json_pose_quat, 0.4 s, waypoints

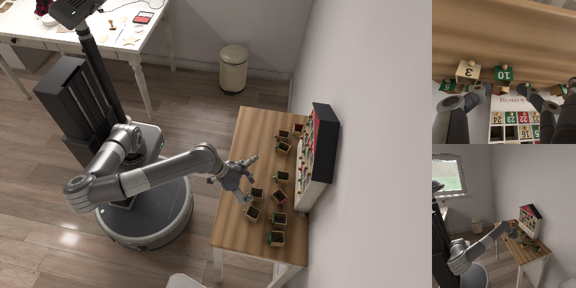R 636 -110 66, 63 13 -77, -15 99 5, 52, tips 0 -39 176, 30 125 157, 0 36 178, -30 125 157. Base. Camera 627 -616 1050, -14 56 -81, 97 24 -1
{"arm": {"position": [0.636, -0.110, 0.066], "rotation": [0.337, -0.062, 0.938, 0.047], "gripper": 0.052, "thumb": [0.000, -0.039, 0.176], "index": [0.030, 0.125, 0.157], "middle": [0.000, 0.036, 0.178], "ring": [-0.030, 0.125, 0.157]}, "base": [0.000, 0.000, 0.000]}

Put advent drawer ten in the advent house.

{"arm": {"position": [0.638, -0.108, 0.040], "rotation": [0.338, -0.062, 0.938, 0.047], "gripper": 0.042, "thumb": [0.000, -0.034, 0.176], "middle": [0.000, 0.030, 0.178], "ring": [-0.030, 0.124, 0.158]}}
